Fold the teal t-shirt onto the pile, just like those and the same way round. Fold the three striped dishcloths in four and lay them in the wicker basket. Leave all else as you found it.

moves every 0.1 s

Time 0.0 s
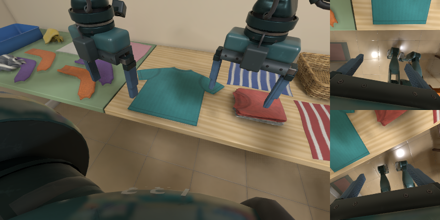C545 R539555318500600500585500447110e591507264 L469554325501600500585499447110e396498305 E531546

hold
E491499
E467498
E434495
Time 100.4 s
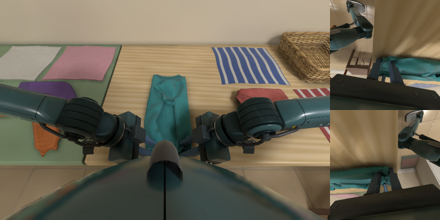C551 R510600298445583509500511401018e614540287 L490600297554584508500490600019e388533297 E500552

R500502503 L500502504
R500502502499500500497 L500502502500500500496
R500502503 L500502503
R500502503499500500495 L500502503500500500496
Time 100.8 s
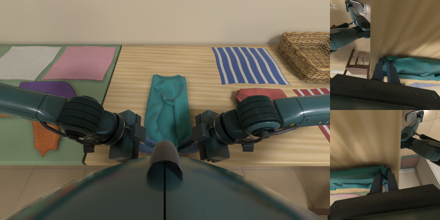C551 R510600299445583509500511401009e614540287 L490600298555583509500489599008e388533297 E500552

R500502504 L499502504
R500502503500500499497 L500502503499500501497
R500502503 L500502503
R500502503 L500502502
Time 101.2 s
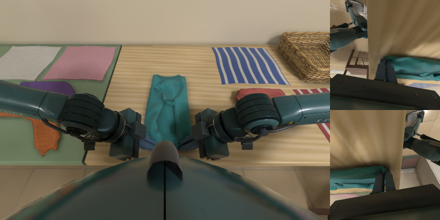C551 R510600300445583509500511401005e614540288 L490600299554584508500490599004e389533297 E500552

L499502502
hold
R501502501500500500490 L500502501500500500490
L500502501
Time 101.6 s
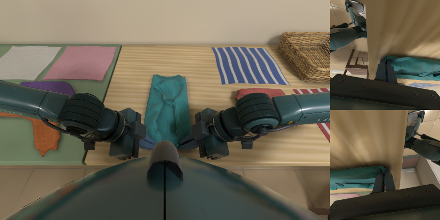C551 R510600300445583509500511401005e614540287 L490600299555583508500490599003e388533297 E500552

hold
hold
R500503501 L500503501
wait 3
R501502500 L500502501
hold
hold
R500500501499500499500 L500500501
R500497502 L500497502
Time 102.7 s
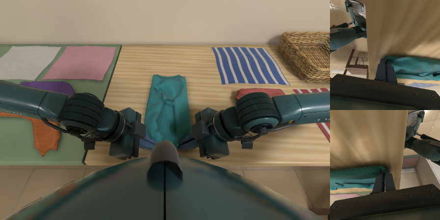C551 R510600300445583509500511401004e614540287 L490600299554583508500490599003e388533297 E500552

R500493503498500499500 L500493503499500500500
R500489503498500500500 L500489504498500500500
R500486505498501500500 L500486506498500500500
R500484508498501500500 L500484507498500500500
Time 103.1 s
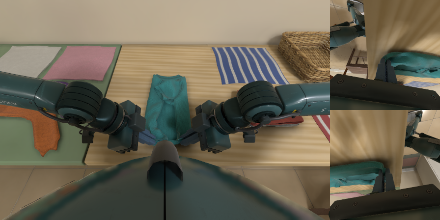C551 R510595302446584507499508400004e614537288 L490595301554584507500492600003e388530296 E500552

R500483510498500500500 L500482509498500500500
R500482511497500500500 L501481511498500500500e500485499
R500482513 L501482512498500500500e500486499
R500483514498500500500 L501483513498501500500e502490500
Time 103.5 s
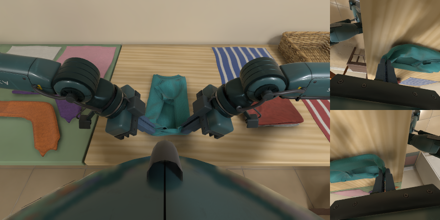C551 R511587307446584504499505400004e613533288 L490587306554584504500495600003e388524296 E500552

R500484515497500500500 L500484515497501499500e500493499
R500485517497500500500 L500484516
R501486518498500500500 L500485518498500500500
R501487519498500500500 L501486519498500500500
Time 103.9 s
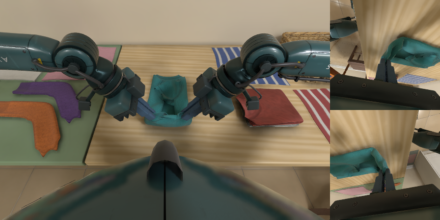C551 R511581314446584501499501400004e612531290 L491581313555584501501498600003e389522296 E500552

R501488520497501500500 L501488519497500500500
R500489521497501500500 L500489520497500500500
R500490522498500500500 L500490521
R501492523498500500500 L501492522498500500500
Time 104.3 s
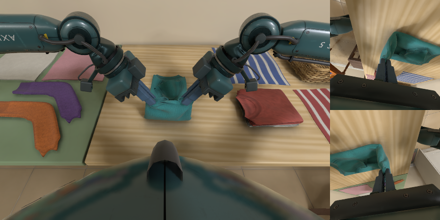C551 R511577323446584498499497400004e610529292 L491576322554584499501501600003e391521297 E500552

R501493523498500500500e492495507 L501493523498501500500
R501494524497501500500 L501494524498501500500
R501495524 L500495523498500500500
R501497524498500500500 L500496524498500500500
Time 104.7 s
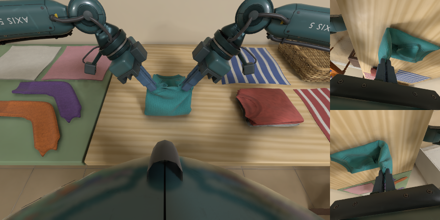C551 R512574333446584496498494400004e606528296 L491573332554584496501504600003e394522300 E500552

R501499524498500500500 L500499524497500500500e510502508
R501500524497501500500 L501500524e512502509
R501501524 L501502523498500500500e513501509
R501503523498500499500 L501503523498500500500e513505509
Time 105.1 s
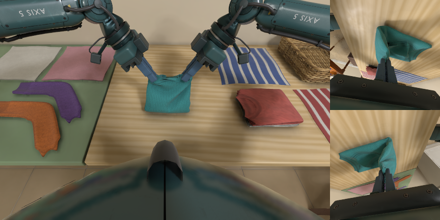C551 R512574344446584493498490400004e601529300 L492574343554584493501508600003e399523304 E500552

R501505523497500499500 L500504523498500500500e512506508
R500506523 L500506522498500500500e513506508
R501507522498501500500 L501507521498500500500
R501508521498501500500 L500509521498500500500
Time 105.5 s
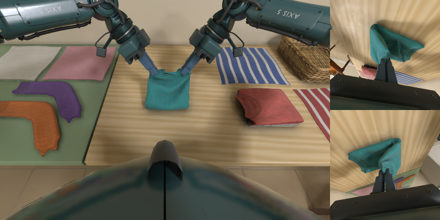C551 R512577353446584490497486401004e595531304 L492576352554583490502511599003e405526308 E500552

R501510520498500500500 L500509520498500499500
R501511520498500500500 L500511519497500500500
R501512518497500500500 L501512518498500500500
R501513517 L501513517498500500500
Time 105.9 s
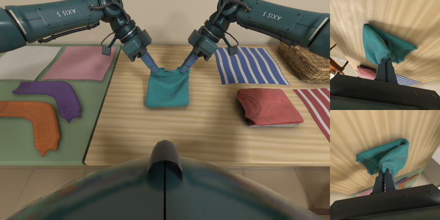C551 R513582361446583486498482402004e588534308 L492581360554583487502514599003e412530311 E500552

R500514516498501500500 L500514516498500500500
R500515515498501499500 L500515514498500500500
R501516513497500499500 L500516512498500500500
R501516511498500500500 L500517511498500500500
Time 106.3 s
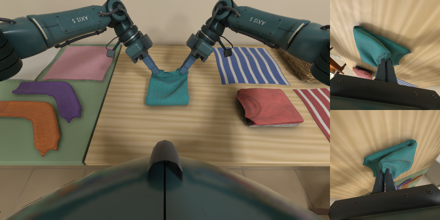C551 R513588367446583483497479402004e581537311 L492587366554582485502517598003e419534313 E500552

R501516509498501500500 L500516510498500500500
R500516508498501500500 L500516508498500500500
R500514507 L500514506498500500500
R500512504499500500500 L500512504
